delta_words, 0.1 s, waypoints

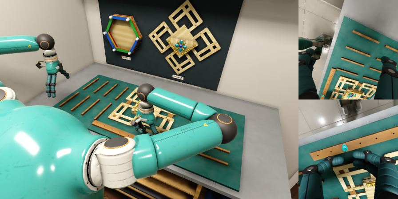R -4 641 583, 0 100 0, -77 0 64, 19, tips 0 -19 130, 12 17 131, -12 18 131. L -455 528 804, 0 100 1, 10 -1 99, 126, tips 0 88 138, 12 -86 139, -12 -87 139. Base. Camera 1507, 1 60 80, 100 -2 0

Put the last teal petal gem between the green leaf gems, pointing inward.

R right 2 down 18 near 10 tipnear 1 cw 3 open 1t500500500i500500500m500500500 L right 0 tipaway 0t500500500i500500500m500500500 B500501500
